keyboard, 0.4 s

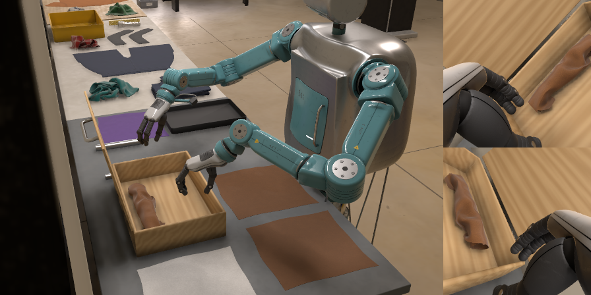R -236 744 1398, -22 96 -14, -48 -24 -85, 48, tips 15 16 124, 21 78 126, 4 78 126. L -73 745 1106, -15 99 2, 98 15 14, 46, tips 15 -16 125, 21 -78 125, 4 -77 125. Base. Camera 1736, 0 48 87, 100 0 0

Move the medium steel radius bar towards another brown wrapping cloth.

R> a2 f1 w71 i4 q12 j1 z2 thumb 0 -1 0 index 0 1 0 middle 0 2 0 L> d54 s9 e1 l3
